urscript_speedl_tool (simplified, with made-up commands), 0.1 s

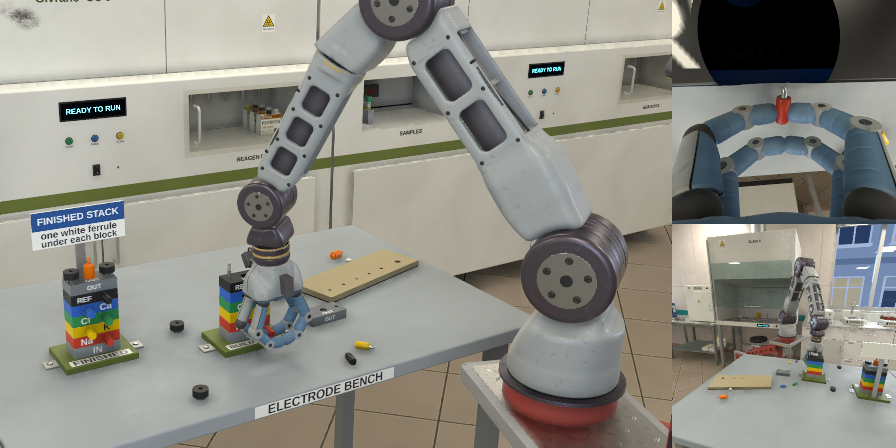R -75 670 1362, 7 100 5, 82 -8 57, 7, tips 18 -12 130, 18 10 130, -18 6 129, -18 -6 129. Base. Camera 699, 1 32 95, 100 -3 0

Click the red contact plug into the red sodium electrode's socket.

speedl(in_tool([0.067, 0.006, 0.005, -0.01, 0.02, -0.03]), a=5)
rq_move(255)
set_thumb([0.000, 0.011, -0.006])
set_index([0.000, -0.010, -0.011])
set_middle([0.000, -0.010, -0.010])
set_ring([0.000, 0.010, -0.010])
set_base([0.000, 0.000, 0.00])
